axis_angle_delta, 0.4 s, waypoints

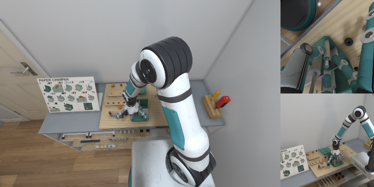R 409 225 116, 0 0 -100, 100 -7 0, 21, tips 0 -18 146, 108 -35 134, 11 15 147, -11 15 146, -101 -33 138. Base. Camera 15 185 905, 59 -3 -81, -5 -100 0

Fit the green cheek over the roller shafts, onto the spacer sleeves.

position: 0.0 0.0 6.8; gripper: 2.1; thumb: 0.0 0.0 0.0; index: 0.5 -0.2 -0.5; middle: 0.0 0.0 0.0; ring: 0.0 0.0 0.0; little: -1.2 -0.4 -0.9
base: 0.0 0.0 0.0
